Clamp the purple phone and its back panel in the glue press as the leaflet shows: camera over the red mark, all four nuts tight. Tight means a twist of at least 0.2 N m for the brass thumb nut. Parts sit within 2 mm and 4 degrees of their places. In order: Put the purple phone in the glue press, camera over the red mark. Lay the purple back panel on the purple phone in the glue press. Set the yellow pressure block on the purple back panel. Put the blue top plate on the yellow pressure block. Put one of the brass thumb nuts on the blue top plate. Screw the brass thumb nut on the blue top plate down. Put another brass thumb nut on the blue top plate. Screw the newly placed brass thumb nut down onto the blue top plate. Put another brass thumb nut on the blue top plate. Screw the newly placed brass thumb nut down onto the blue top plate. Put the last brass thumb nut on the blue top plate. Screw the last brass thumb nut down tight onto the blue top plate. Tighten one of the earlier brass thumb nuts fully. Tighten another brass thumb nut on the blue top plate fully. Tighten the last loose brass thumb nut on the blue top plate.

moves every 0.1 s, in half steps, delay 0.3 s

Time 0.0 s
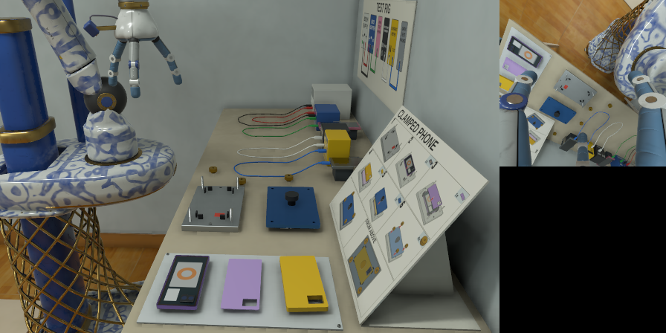C523 R442544469500600499492501600142t500418647i571541647m429541647e372489509

hold
B500496498
B501486491
B502474483
B502465477
B503459474
B503458473
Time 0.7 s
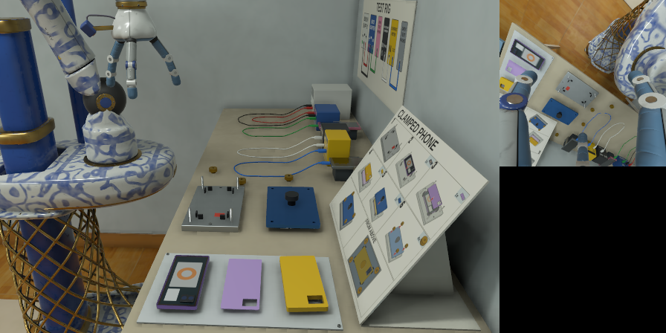C523 R441544461500600499495501600142t500418647i571541647m429541647e372489503

B502462475
B502470481
B501481488
hold
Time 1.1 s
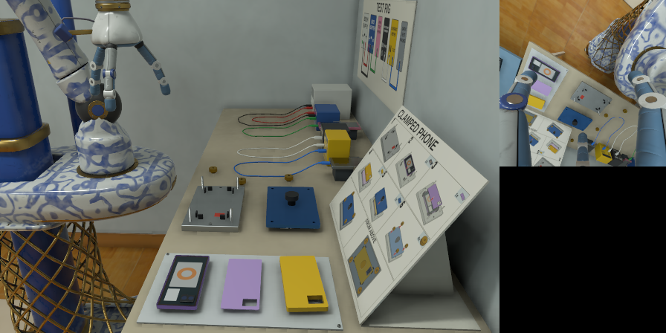C523 R438544439500600500503500600142t500418647i571541647m429541647e372489487

hold
hold
hold
hold
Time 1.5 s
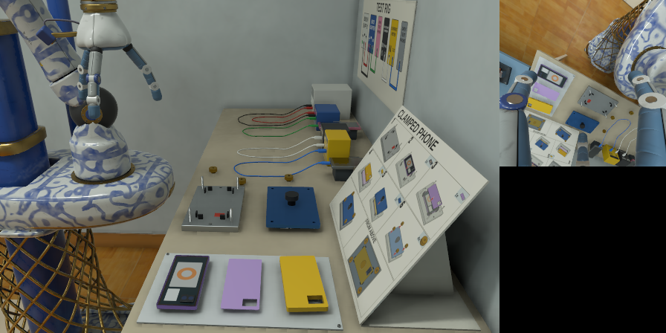C523 R437544434500600499505501600142t500418647i571541647m429541647e372489483

hold
hold
R509516492500512500500t500502500i499499500m501499500
R522538481500526500500t500507500i494497500m506497500
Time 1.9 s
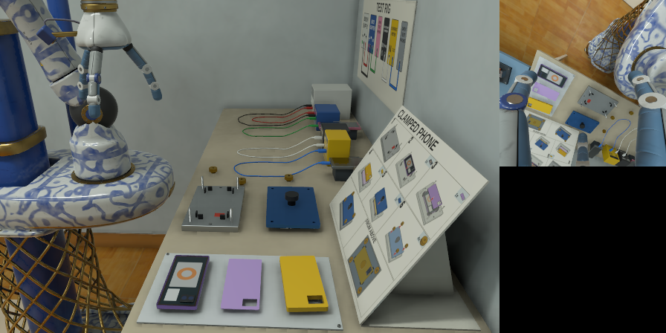C523 R437544434500600499505501600142t500418647i571541647m429541647e372489483

R537562471500542500500t500512500i490494500m510494500
R549580462500554500500t500511500i490495500m510495500
R545576464498552499500t500509500i491495500m509495500
R537562471498546499500t500506500i497498500m503498500
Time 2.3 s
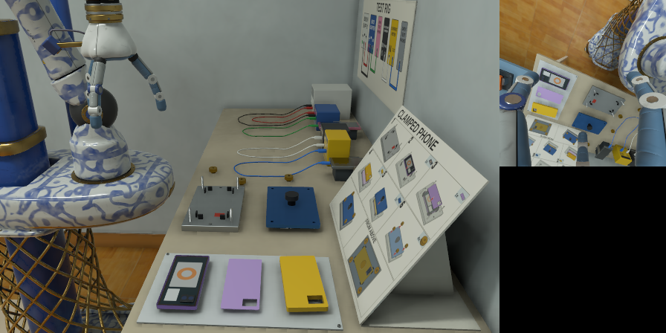C523 R442552430500600500523500597134t500425647i565537647m435537647e381486484

R532554471498542499500i497498500m503498500e673498553
R539558465496544499500t500498501i494496501m506496501
R551582453496556499500t500494500i501500500m499500500
R556602447497568500500t500501499i500500499m500500499
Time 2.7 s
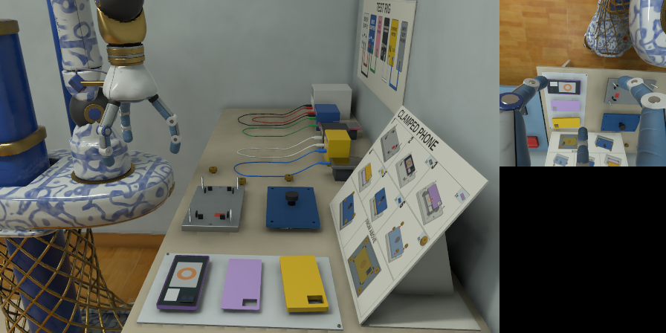C523 R450566424500600501556499583116t500435647i557533647m443533647e413482492

R560610445498574499500t500511500i489494500m511494500
R559608449498574499500t500502499i501501499m499501499e613582453
R551600456497566498500t500500499i502501500m498501500e593580457
R541590466497558498500t500497499e567570465
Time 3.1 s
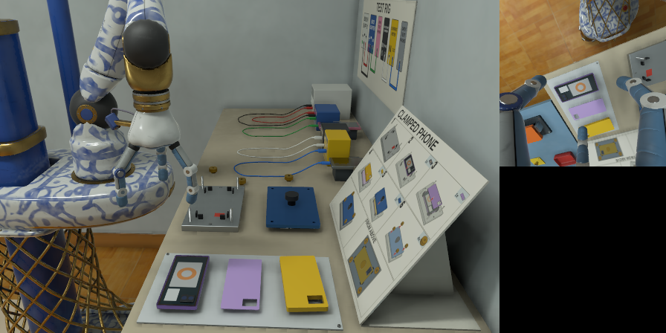C523 R463587413499600500588501547109t500436647i554531647m446531647e448495487

R527578478498548499500e546556472
R516560489500534497500e529538482
R507540498498520496500
R500522500498508499500
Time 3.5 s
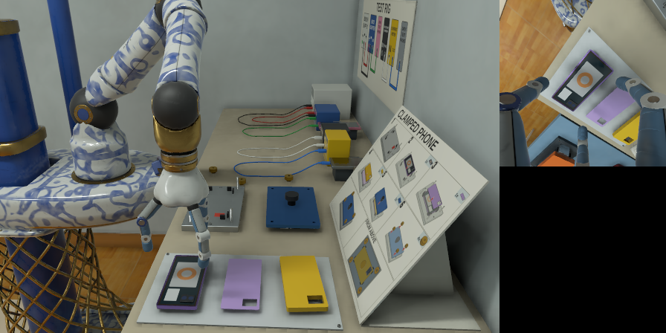C523 R472607406499600500600501505112t500436646i555532647m445532647e465511478

R500510500
R500504500500502500500
hold
hold
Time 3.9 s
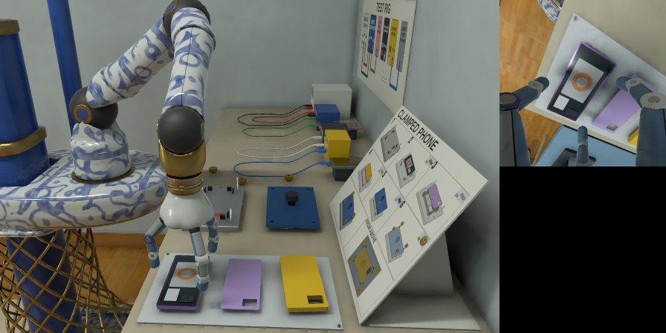C523 R473613405500600500600500496112t500436646i555532647m445532647e467515477

R500500500
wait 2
R503512502
R506524502500498497500
R504528501
R502526501
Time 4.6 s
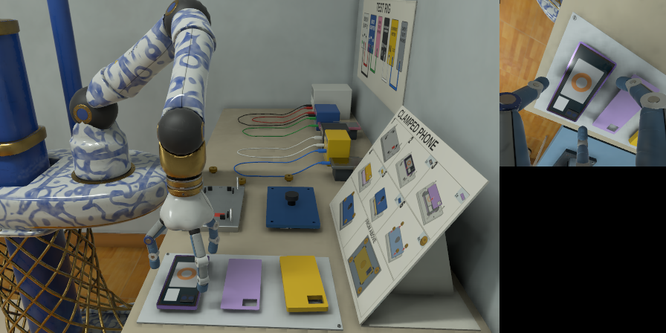C523 R473614405500600500600500495112t500436646i555532647m445532647e467515477

R500520500
R500512500500498500500
R500506500
hold
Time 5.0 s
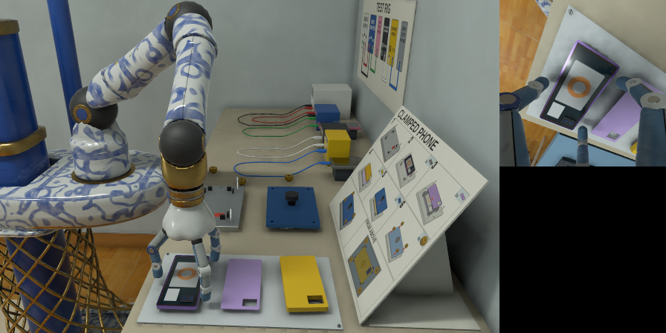C523 R474620406501600500600499496112t500436646i555532647m445532647e468517475

hold
Rt500507501i499499500m501499500
Rt500513501i494497500m506496500
Rt500514500i491495499m509495499
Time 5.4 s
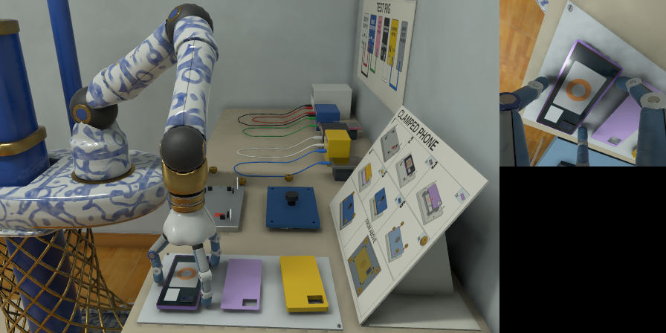C523 R474621406501600500600499497112t500436646i555532647m445532647e468517475

Rt500504500i490495500m510495500
Rt500492500i490494500m498501500
Rt500494500i499498500m501498500
Rt500502500i499497500m505496500
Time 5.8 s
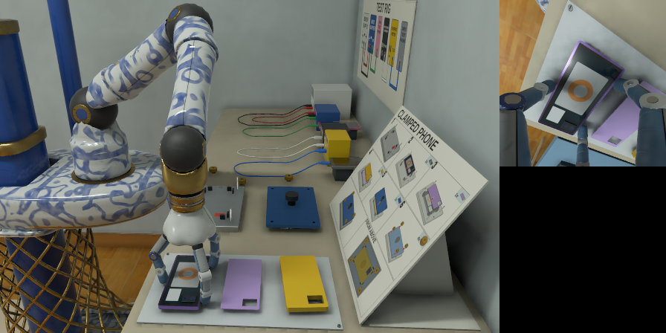C523 R474621405501600500600499497096t500446647i549529646m451529646e468517475

Rt500508499i493495499m512493499
Rt500509499i491495499m512493499
Rt500509499i491495499
Rt500511500i494494500m506494500
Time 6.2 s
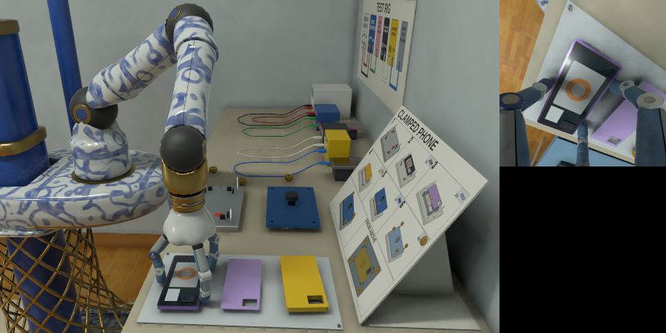C523 R474621405501600500600499497091t500443647i544525647m455527647e468517475

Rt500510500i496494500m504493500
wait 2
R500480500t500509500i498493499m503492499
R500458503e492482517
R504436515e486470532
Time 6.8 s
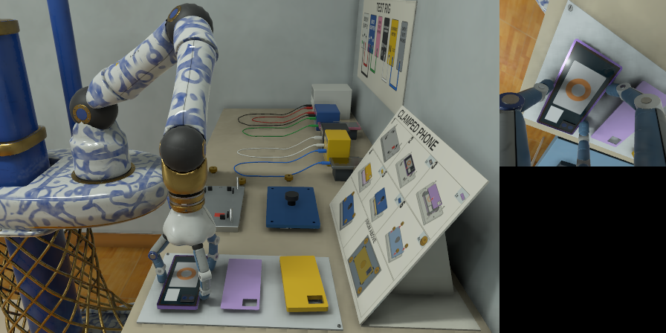C523 R474621406501600500600499497084t500444646i539525646m460526647e468517475

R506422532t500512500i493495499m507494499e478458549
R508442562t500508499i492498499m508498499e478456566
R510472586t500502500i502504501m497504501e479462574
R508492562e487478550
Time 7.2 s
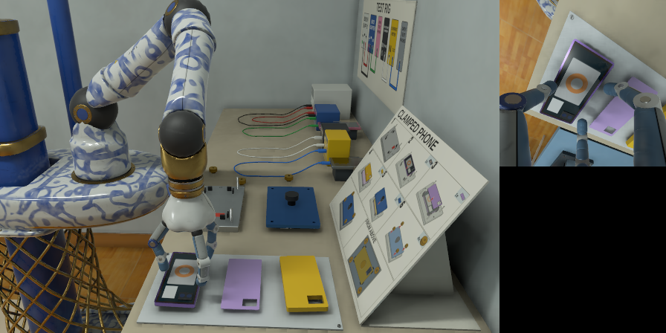C523 R475610408501600500600499497073t500452646i538519646m462519646e465511482

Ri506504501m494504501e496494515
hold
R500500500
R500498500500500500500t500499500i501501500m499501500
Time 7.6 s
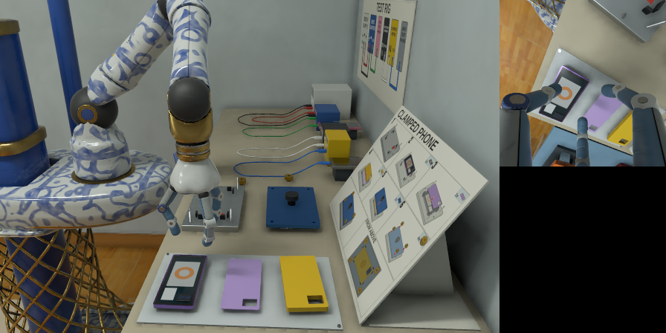C523 R476604421501600499600499496072t500455646i537522646m462521646e462505492

R500488500t500493500i506503500m494503500
R500474500t500488500i511506500m489506500
R499478479t500484500i514508500m486508500
R493496450t500487500i512507500m488507500
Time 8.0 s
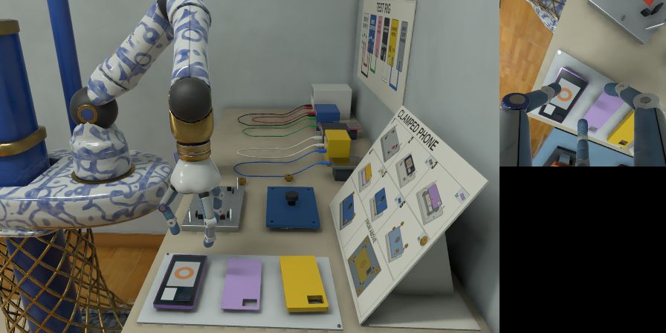C523 R476604421501600500600499496075t500454646i539523646m461523646e461505492

R491518436m493504500
R492536441e522536444
R494544458e521536456
R497544478e515526471
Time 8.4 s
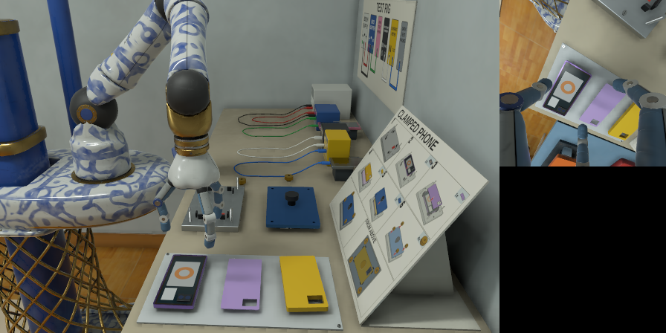C523 R475601414501600500600499496108t500437647i554531647m446531647e462507485

R498534493e509516484
R498520499
R500510500
hold
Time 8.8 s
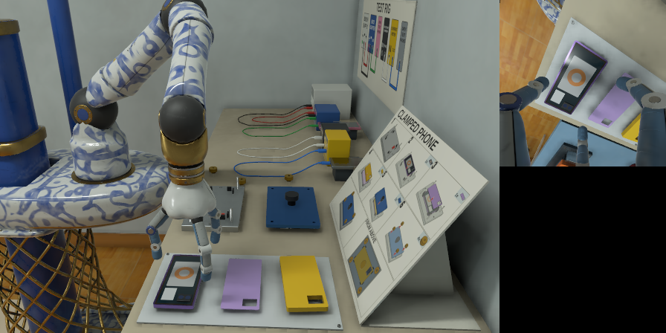C523 R474610406501600500600500496112t500436647i555532647m445532647e466513478

hold
R500500500
hold
hold
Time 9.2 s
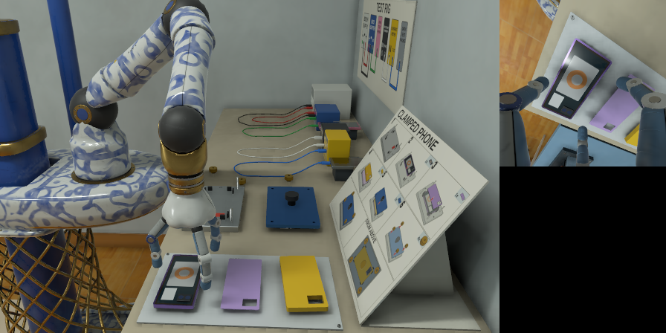C523 R474613406501600500600499496112t500436647i555532647m445532647e466514477

hold
R497508500
R492516501
R492524501500502500500
R496526502
R499524502
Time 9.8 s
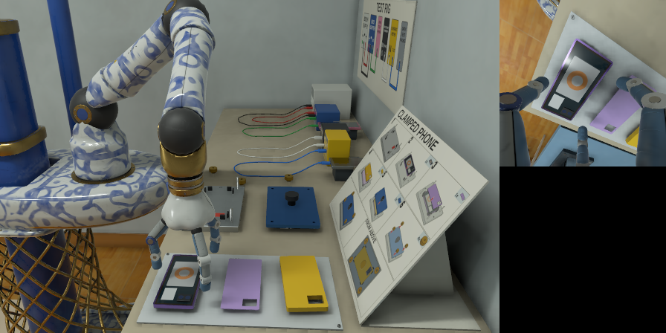C523 R474615406501600500600499496112t500436647i555532647m445532647e467514477

R499520502
R499512502
R500506500
hold
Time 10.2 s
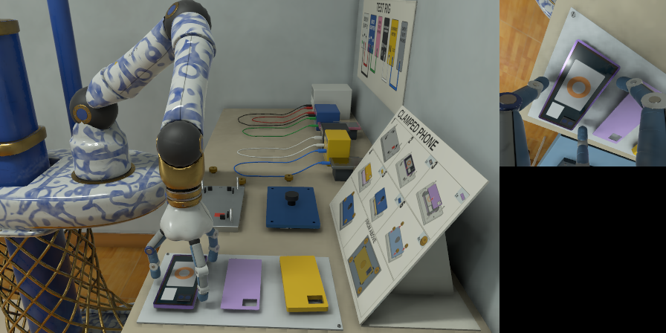C523 R473620406501600500600499496112t500436647i555532647m445532647e468516475

hold
R500500500t500506500i498499500m502499500
Rt500511500i493496500m507496500
Rt500513500i490494500m510494500
Ri489494500m510494500
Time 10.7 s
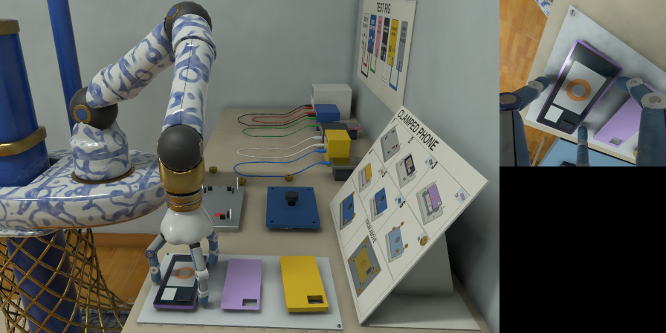C523 R473621406501600500600499496111t500437647i555532647m445531647e468516475

Rt500493500i490494500m500501500
Rt500497500i498498500m502498500
Rt500503500i498496500m505495500
Rt500509500i493495499m511493499
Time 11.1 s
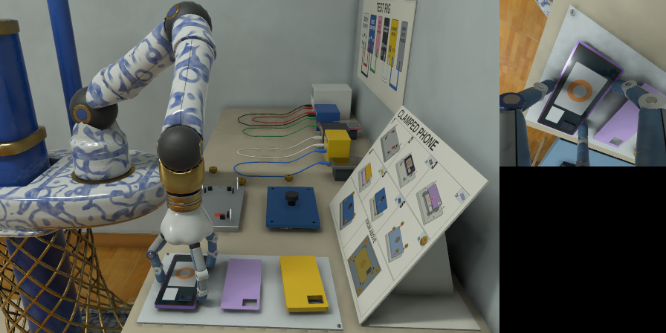C523 R473621406501600500600499496093t500444647i545528647m453528647e468516475

Rt500509500i492495499m511493499
Rt500510500i491495499
Rt500511500i494495500
Rt500510500i496494500m504494500
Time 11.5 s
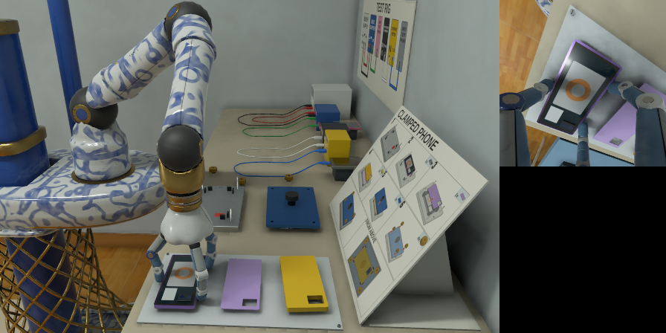C523 R473621406501600500600499496086t500443647i541525646m459526646e468516475

Ri498494500m503493500
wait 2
R500480500i498493499m503492499
R500458503e494484515
R502436514e487472530
R506424532i499493499m502493499e479460544
